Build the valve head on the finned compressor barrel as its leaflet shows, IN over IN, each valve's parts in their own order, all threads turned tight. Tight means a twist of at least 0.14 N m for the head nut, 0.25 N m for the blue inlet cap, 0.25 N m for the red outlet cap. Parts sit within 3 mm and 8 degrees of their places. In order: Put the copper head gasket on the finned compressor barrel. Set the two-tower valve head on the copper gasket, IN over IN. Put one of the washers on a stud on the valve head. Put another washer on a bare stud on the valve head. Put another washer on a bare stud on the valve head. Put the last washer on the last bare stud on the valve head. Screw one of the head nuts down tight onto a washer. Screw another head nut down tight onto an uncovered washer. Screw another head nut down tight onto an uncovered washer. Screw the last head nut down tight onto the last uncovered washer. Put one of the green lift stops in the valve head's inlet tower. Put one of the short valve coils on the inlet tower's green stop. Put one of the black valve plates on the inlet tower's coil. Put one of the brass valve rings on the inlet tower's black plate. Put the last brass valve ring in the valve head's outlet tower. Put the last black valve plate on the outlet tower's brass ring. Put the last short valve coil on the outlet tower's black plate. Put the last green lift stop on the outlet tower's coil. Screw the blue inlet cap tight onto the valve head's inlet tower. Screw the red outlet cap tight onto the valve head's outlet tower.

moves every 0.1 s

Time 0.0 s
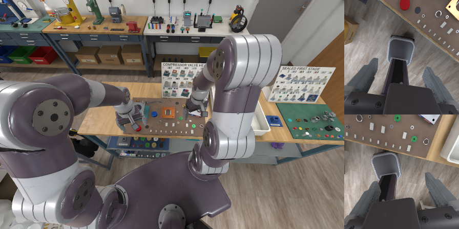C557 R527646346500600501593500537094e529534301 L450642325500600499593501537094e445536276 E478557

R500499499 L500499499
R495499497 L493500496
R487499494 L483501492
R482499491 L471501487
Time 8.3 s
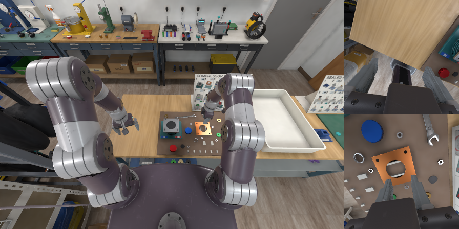C555 R555688373500600498508501600039e552573331 L435662335500600500596500526094e442543303 E500555

R499520524502488500500
R499510512502495500500
L499499498
hold
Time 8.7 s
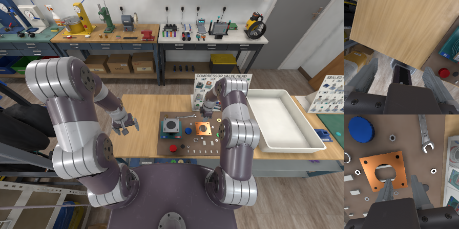C555 R555692377500600500500500600039e551580334 L435662335500600500597500526094e442543303 E500555

R500499499
R500502499
R500511499501501500500
R501520498
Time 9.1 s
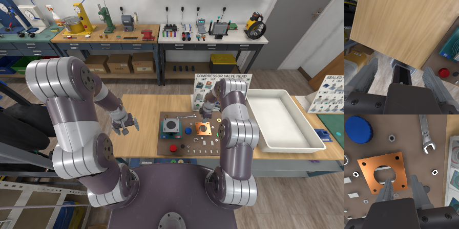C555 R555696377500600500501500600039e552582335 L435662335500600500597500526094e442543303 E500555

R501523497501501501500
R501523497
R501518498
R500513499
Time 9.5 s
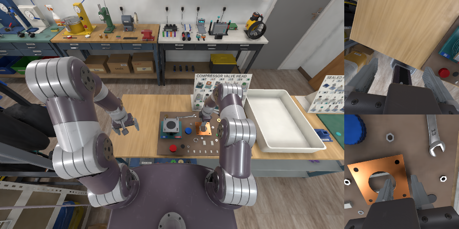C555 R555706377499600501502499600039e552589337 L435662335500600500597500526094e442543303 E500555

R500508499
R500505499
R500502499
R500500499501500500500
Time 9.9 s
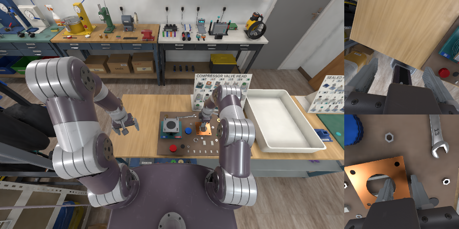C555 R555708376499600501502499600039e553592338 L435662335500600500597500526094e442543303 E500555

hold
hold
R500500499
hold
R500500499
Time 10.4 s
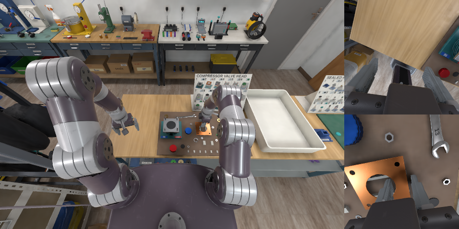C555 R555708377499600502502498600039e553592338 L435662335500600500597500526094e442543303 E500555

hold
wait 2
R500499499500500500480
hold
hold
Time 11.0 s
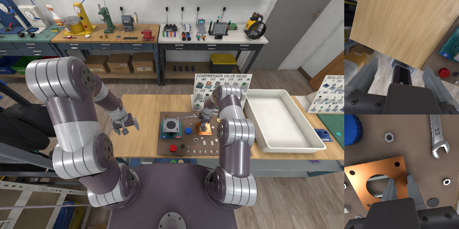C555 R555708376499600502502498600024e553592338 L435662335500600500597500526094e442543303 E500555

hold
hold
R500499499500500500494
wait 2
R498488499
R494476499
R485468499
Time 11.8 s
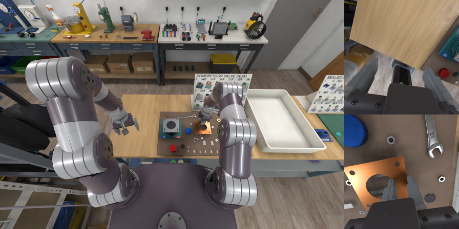C555 R553702376499600502502498600024e551587336 L435662335500600499597500526094e442543302 E500555

R476463499
R468464500
R462468500
R458471500
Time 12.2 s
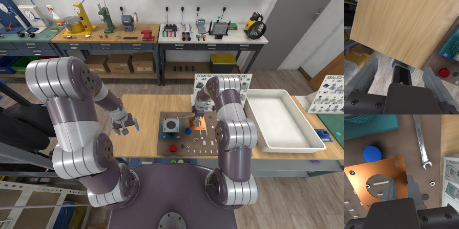C555 R539687377500600502502498600024e543576333 L435662335500600499596500526094e442543303 E500555

R457473500
R457474500
R457474500
R458476500
